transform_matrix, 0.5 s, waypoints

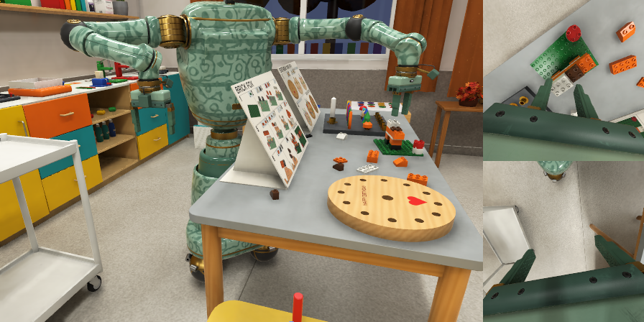R 334 -388 851, -1 0 -100, 68 74 0, 110. L 607 398 870, 0 0 -100, 1 -100 0, 41. Base. Camera 1338 -593 1110, -83 43 -35, 46 89 -1
right matrix: -0.736 0.677 -0.008 0.334 0.677 0.736 0.003 -0.388 0.008 -0.003 -1.000 0.851; gripper: 0.110
left matrix: 1.000 0.009 -0.005 0.607 0.009 -1.000 0.000 0.398 -0.005 0.000 -1.000 0.870; gripper: 0.041
base: 0.000 0.000 0.000

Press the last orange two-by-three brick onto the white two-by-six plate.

right matrix: -0.736 0.677 -0.008 0.334 0.677 0.736 0.003 -0.387 0.008 -0.003 -1.000 0.852
left matrix: 0.990 0.143 -0.005 0.605 0.143 -0.990 -0.001 0.401 -0.005 0.000 -1.000 0.872
